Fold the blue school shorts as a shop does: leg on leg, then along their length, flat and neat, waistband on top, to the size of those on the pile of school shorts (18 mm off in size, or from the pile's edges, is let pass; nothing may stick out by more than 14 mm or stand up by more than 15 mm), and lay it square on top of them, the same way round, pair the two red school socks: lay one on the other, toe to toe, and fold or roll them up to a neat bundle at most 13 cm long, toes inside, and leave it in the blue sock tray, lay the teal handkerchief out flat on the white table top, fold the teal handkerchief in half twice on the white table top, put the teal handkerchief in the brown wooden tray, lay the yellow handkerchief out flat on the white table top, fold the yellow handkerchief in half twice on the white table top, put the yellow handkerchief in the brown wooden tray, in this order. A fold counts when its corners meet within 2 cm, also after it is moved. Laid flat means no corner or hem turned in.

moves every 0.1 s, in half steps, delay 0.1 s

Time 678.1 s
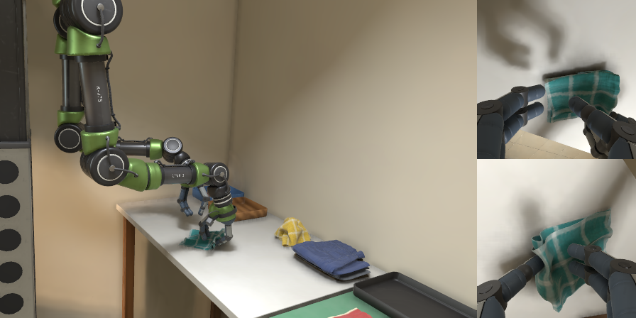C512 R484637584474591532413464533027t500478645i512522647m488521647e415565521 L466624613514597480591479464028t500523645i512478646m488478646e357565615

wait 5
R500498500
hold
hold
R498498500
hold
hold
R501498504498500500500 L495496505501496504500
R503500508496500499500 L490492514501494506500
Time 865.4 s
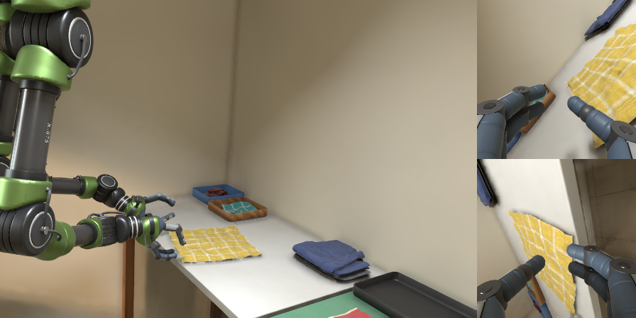C512 R459632550562562547438576481026t500478645i512520646m488521646e399579442 L445622608597503524511584446025t500522645i512479647m488479647e327582550

L500498500510506502500
hold
hold
hold
L504498501531520505500
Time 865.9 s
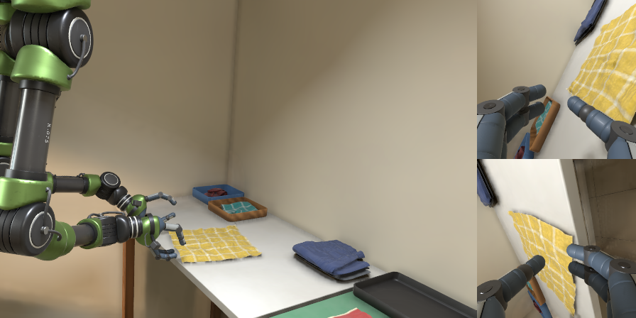C512 R459632550562562548438576481026t500478645i512520646m488521646e399579442 L446622608599502515504591459025t500522645i512479647m488479647e329582551

L511496504564540510500
L517496507587556515500
L519496507592560516500
L519496505592562518500
L519496505590562521500
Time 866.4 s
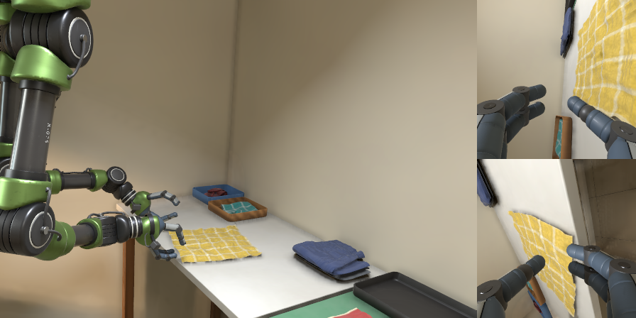C512 R459632550562562547438576481026t500478645i512520646m488521646e399579442 L449621609599508490492600501026t500522645i512479647m488479647e334583555

L519496503586560523500
L521496503583560524500
R502494500499500504500 L520496501579558524500
R504488501496500511500 L520496501577558525500
R511482504493502519500 L520498501571556526500
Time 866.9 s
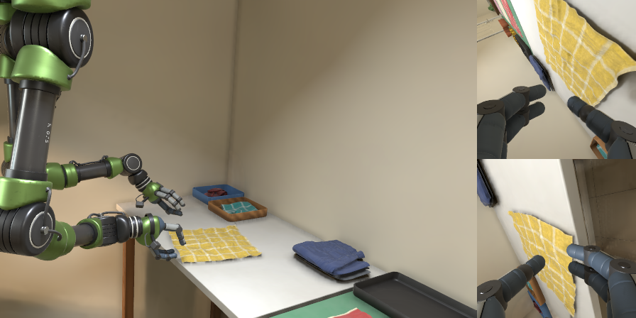C512 R459632550562562547438576481026t500478645i512520646m488521646e399579442 L453622609584540462493576564026t500522645i512479647m488479647e342584563

R515478506491502524500 L520498501567556526500
R518478509490502528500 L520500499563554527500
R520480511488500528500 L520502497559552527500
R520484513488500530500 L520502497555550526500
R522486513488502530500 L518504499549548527500
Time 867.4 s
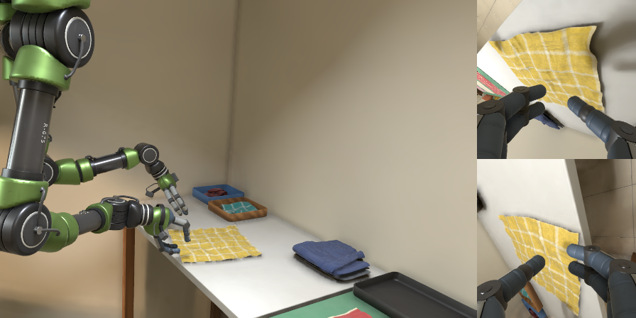C512 R463629552551575542426563477026t500478645i512520646m488521646e396580444 L457623609555574461516536592026t500522645i512479647m488479647e351584568

R522490513488502530500 L516506498542546526500
R520492515488502526500 L514506498536542523500
R514496510491502518500 L510504498524530514500
hold
hold
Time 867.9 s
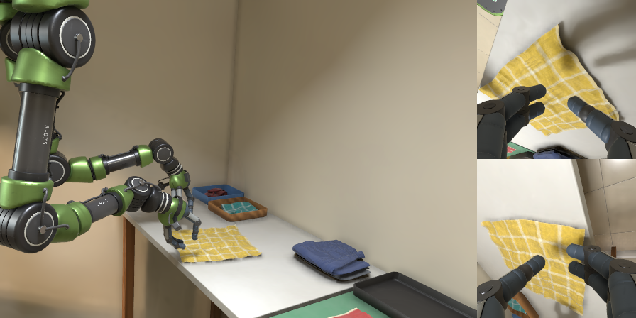C512 R467627555535587535414544474026t500478645i512520646m488521646e396582453 L460625609529592473542513590026t500522645i512479647m488479647e359583571

hold
hold
R507502505493502509500 L504502497509512507500
R514504510486504516500 L510506498518526513500
R519504517481506523500 L512510498523536517500
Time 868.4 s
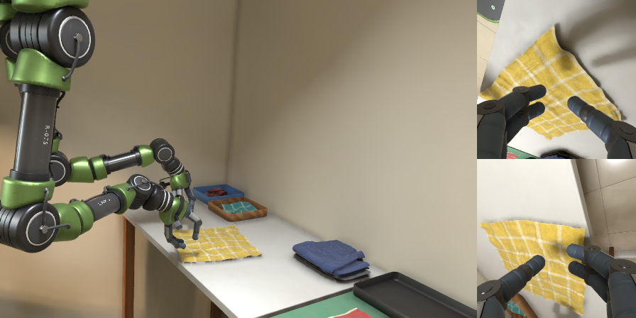C512 R467627555533588533413542474026t500478645i512520646m488521646e396582454 L460625609527593474545511589026t500522645i512479647m488479647e359583571

R521506519479506523500 L512512498523538519500
R521508521481506523500 L510512498523536517500
R519510519481506523500 L508514497523534517500
R519512519481506521500 L506514497520532515500
R519514519481506521500 L505516495518530513500
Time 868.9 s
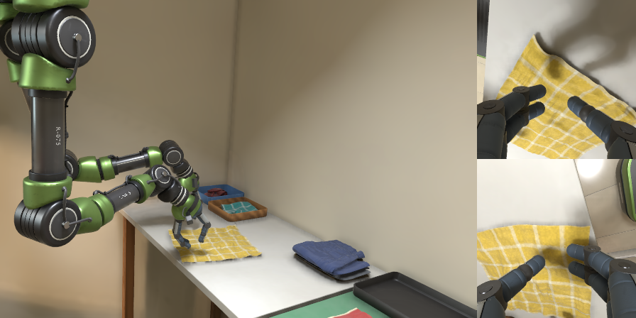C512 R472629559518596519407523473026t500478645i512520646m488521646e403584468 L462628609509599486566504575026t500522645i512479647m488479647e365581572

R519516519483504519500 L504520497518528513500
R519516519485504519500 L504522497516526512500
R519518519484504517500 L502522498
R517516518486506516500 L500520498505508503500
R515514516488504514500 L498518498
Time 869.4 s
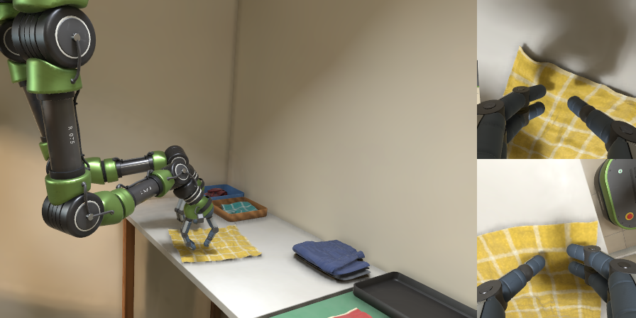C512 R476633563504600506403506474026t500478645i512520646m488521646e411584482 L463632609498600498579503561026t500522645i512479647m488479647e368580572

R510510511491504509500 L498516498
R507506505495502505500 L498512498
hold
R500498500
hold
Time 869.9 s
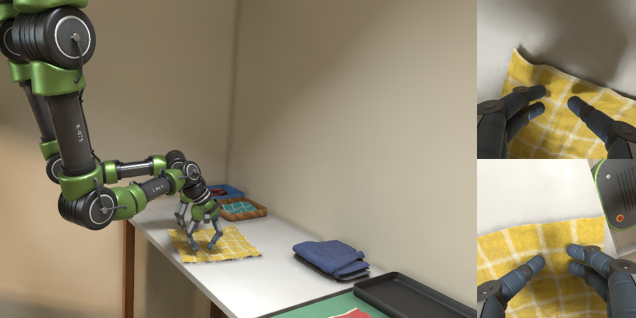C512 R478636565497600499403497477026t500478645i512520646m488521646e415582489 L463636609498600498580503560026t500522645i512479647m488479647e368580572

hold
R498508500 L498508500
R498516500 L498516500
R498522498 L498522500
R498522498 L498522498
R500520498 L498518498
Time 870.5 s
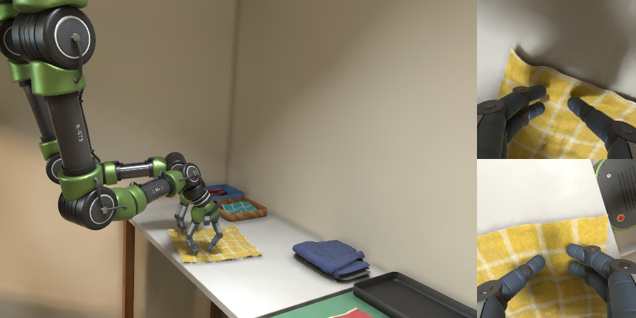C512 R478638565498600500403498477026t500478645i512520646m488521646e415582489 L463638609498600498580503560026t500522645i512479647m488479647e368581572

R500516500 L498514498
R500512500 L498512498
R498508498
R497504496500498500500 L495506497
L493506493500498500500t500501501
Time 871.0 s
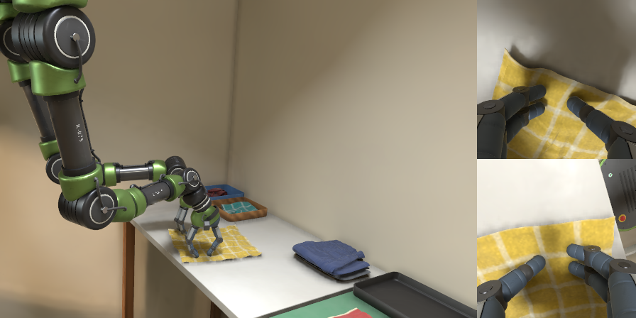C512 R478641565498600500403498477026t500478645i512520646m488521646e415582489 L463641609498600499580502560025t500521645i512479647m488479647e368580572

R495502493500496502500 L489506492500496500500t500502501
R493502491500494502500 L484506488498494500500
R492502489500494500500 L480506487498492502500
R492504489500492500500t500500501 L478506485498492502500
R490502489498492500500 L475506484498492502500
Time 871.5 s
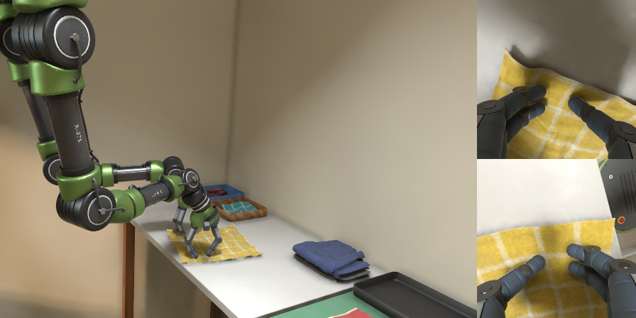C512 R477641564498600500404498474026t500478645i512520646m488521646e415582487 L461641608499600499578502563026t500523645i512479647m488479647e366581571

R490502487498490502500 L475506482498492502500
R488504488498490502500 L473506480498490502500
R490504487500490502500 L473508480500490502500
R488504486500490500500 L471508480498490502500
R488504486500490500500 L471506480498490502500t500499501
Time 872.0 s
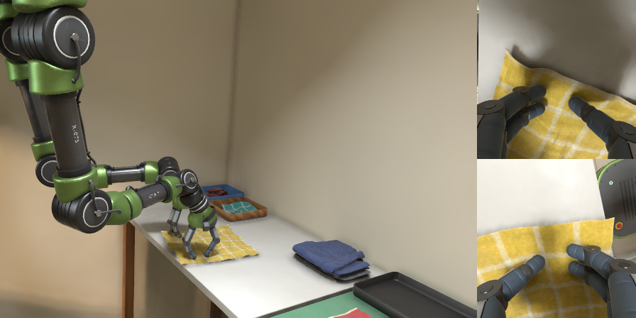C512 R476641563498600500405498467026t500478646i512520646m488521646e413583485 L457641605499600499574502568027t500523646i512479647m488479647e362582569

R488504486498490500500 L470506478498488502500t500499501
R488504488498490502500 L470508478498488502500t500499500
R488504486498490502500 L473508480498490502500
R488504486500490502500t500501499 L473508480498490502500
R488504488500490502500 L475506482498492502500
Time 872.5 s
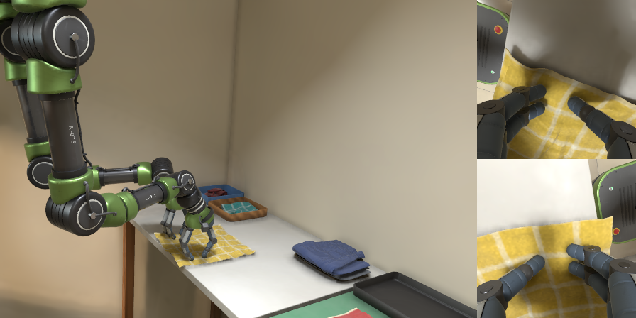C512 R474641560498600499408498461026t500477646i512520646m488521646e411583482 L452641601499600499568501573025t500522645i512479647m488479647e357583567

R490504489500492500500 L475506482498492502500
R490502489498494500500 L477506483498492502500
R490502489498494500500 L480506485498492502500
R491502491498494502500 L482506487498494502500
R493502493 L484506488498496502500
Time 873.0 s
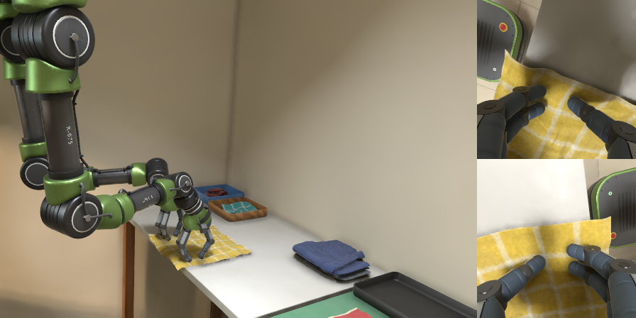C512 R472641558498600499411498455026t500478645i512520646m488521646e409584479 L448641598499600499564502577025t500522645i512479647m488479647e353584566

Rt500500501
R497502496500498500500
hold
Lt500501501
hold
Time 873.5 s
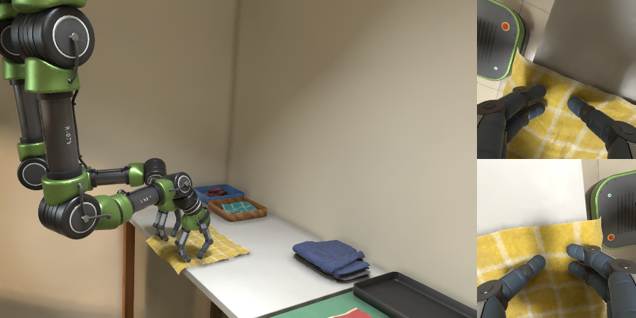C512 R472641558498600499412498453026t500478646i512520646m488521646e409584478 L446641596499600498562502578025t500522645i512479647m488479647e352584565

hold
Rt500499500
hold
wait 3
R498498498t500492500i500508500m500507500 L496502499t500508500i500494500m500494500
R498490498t500489500m500508500 L496496499t500511500i500492500m500492500
